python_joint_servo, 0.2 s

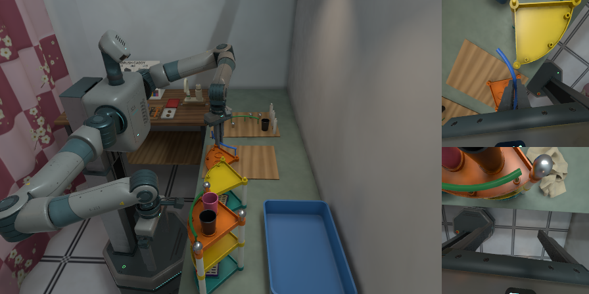R joints 83 96 -72 117 95 -99 22, 384 -579 256, 0 0 -100, 0 -100 0, 128. L joints 105 21 -99 116 101 -81 49, 487 25 245, 0 0 -100, -70 -72 0, 9. Torso joints 753. Base. Camera 668 -1091 1031, -12 80 -59, 99 14 -2
right.servo_j([1.452, 1.670, -1.265, 2.036, 1.664, -1.733, 0.376])
right.gripper.move(0.128)
left.servo_j([1.837, 0.362, -1.723, 2.020, 1.770, -1.414, 0.853])
left.gripper.move(0.009)
torso.move(0.753)
base.move(0.000, 0.000, 0.000)

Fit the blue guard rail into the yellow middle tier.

right.servo_j([1.452, 1.671, -1.266, 2.035, 1.664, -1.732, 0.375])
left.servo_j([1.827, 0.278, -1.691, 1.978, 1.778, -1.432, 0.683])
left.gripper.move(0.006)
